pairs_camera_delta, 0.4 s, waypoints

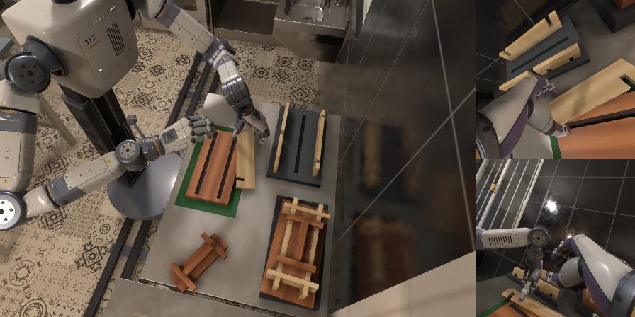R -95 -93 930, 70 -14 70, 59 -44 -68, 27, tips 15 26 125, 21 68 125, 4 68 125, -12 69 122, -27 70 109. L 34 -68 1100, -30 51 81, -95 -15 -26, 80, tips 15 1 125, 21 -94 126, 4 -94 125, -13 -95 122, -27 -92 108. Base. Camera 945, 1 -53 -85

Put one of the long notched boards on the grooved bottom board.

R: position x=+0 y=+0 z=+0 rotation rx=-0.5 ry=+0.0 rz=+0.0 thumb thumb_x=+0 thumb_y=+0 thumb_z=-1 index index_x=+0 index_y=+0 index_z=+0 middle middle_x=+0 middle_y=+0 middle_z=+0 ring ring_x=+0 ring_y=+1 ring_z=+0 little little_x=+0 little_y=+0 little_z=+0 | L: position x=-5 y=+8 z=+13 rotation rx=+0.0 ry=+0.0 rz=+0.3 grip=-1 thumb thumb_x=+0 thumb_y=+0 thumb_z=+0 index index_x=+0 index_y=+0 index_z=+0 middle middle_x=+0 middle_y=+0 middle_z=+0 ring ring_x=+0 ring_y=+0 ring_z=+0 little little_x=-1 little_y=-4 little_z=-2 | base forward=+0 left=+0 turn_left=+0.0
